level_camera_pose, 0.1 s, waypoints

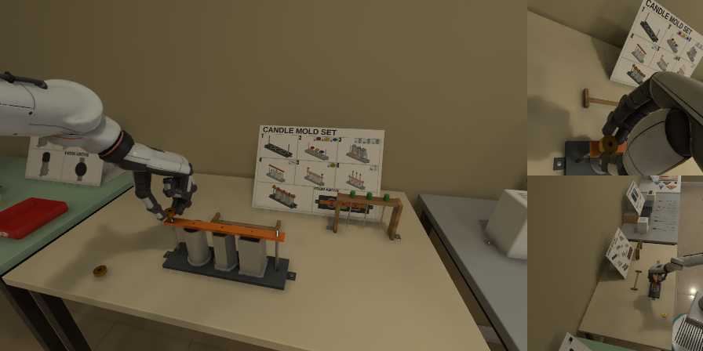R -236 334 501, 0 100 0, 68 0 73, 20, tips 20 42 177, 33 84 178, 9 83 178, -15 61 79, -31 59 72. Base. Camera 495, -1 44 90, 100 2 0
R441584375500600500568500573020t500500500i500500500m500500500r500500500l500500500 B500500500

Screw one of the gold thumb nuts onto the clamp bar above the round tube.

R441584375500600500568500573006t500514497i500495498m500492497r500501500l501500500 B500499500
